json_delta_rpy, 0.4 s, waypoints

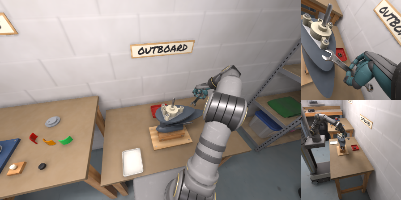R 474 -248 330, -8 -4 -100, 85 53 -8, 3, tips 15 27 91, 16 48 92, 6 38 53. Base. Head -12 44. Camera 20 141 818, 70 -15 -69, -21 -98 0

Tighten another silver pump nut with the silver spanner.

{"arm": {"position": {"x": 39.3, "y": 50.7, "z": -2.4}, "rotation": {"roll": -4.6, "pitch": 9.3, "yaw": 7.1}, "grip": 0.00, "thumb": {"thumb_x": 1.0, "thumb_y": 5.9, "thumb_z": -3.4}, "index": {"index_x": 0.5, "index_y": -3.8, "index_z": -1.4}, "middle": {"middle_x": 0.0, "middle_y": 0.0, "middle_z": -0.1}}, "base": {"forward": -0.1, "left": 0.0, "turn_left": 0.0}, "head": {"pan": 0.1, "tilt": 0.0}}
